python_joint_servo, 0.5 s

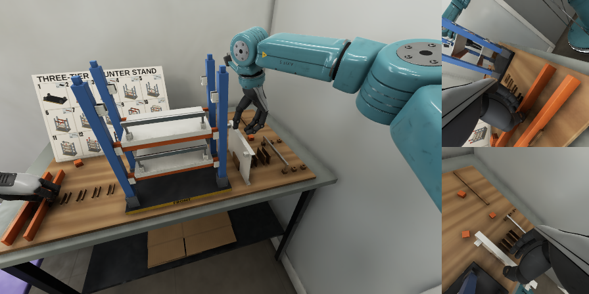R joints 121 25 -106 61 -80 97 -57, 630 -217 986, 0 45 -89, 0 -89 -45, 27, tips 15 25 124, 21 68 125, 5 68 125. L joints 81 51 -63 59 111 -73 -98, 628 362 854, 34 0 -94, 0 100 0, 2, tips 18 -39 122, 22 -57 124, 7 -57 123. Torso joints 213. Base. Head -16 38. Camera 192 -24 1279, 76 -22 -61, -27 -96 0
right.servo_j([2.103, 0.441, -1.843, 1.070, -1.404, 1.694, -0.988])
right.gripper.move(0.027)
right.move_thumb(0.015, 0.025, 0.124)
right.move_index(0.021, 0.068, 0.125)
right.move_middle(0.005, 0.068, 0.125)
left.servo_j([1.406, 0.891, -1.096, 1.025, 1.935, -1.266, -1.714])
left.gripper.move(0.002)
left.move_thumb(0.018, -0.039, 0.122)
left.move_index(0.022, -0.057, 0.124)
left.move_middle(0.007, -0.057, 0.123)
torso.move(0.213)
base.move(0.000, 0.000, 0.000)
head.move(-0.278, 0.662)

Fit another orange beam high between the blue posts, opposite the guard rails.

right.servo_j([2.104, 0.442, -1.843, 1.071, -1.404, 1.694, -0.987])
right.gripper.move(0.028)
right.move_thumb(0.015, 0.026, 0.124)
right.move_middle(0.005, 0.067, 0.124)
left.servo_j([1.451, 0.928, -1.079, 1.125, 1.918, -1.296, -1.602])
left.gripper.move(0.000)
left.move_thumb(0.020, -0.060, 0.113)
left.move_index(0.021, -0.047, 0.120)
left.move_middle(0.005, -0.046, 0.118)
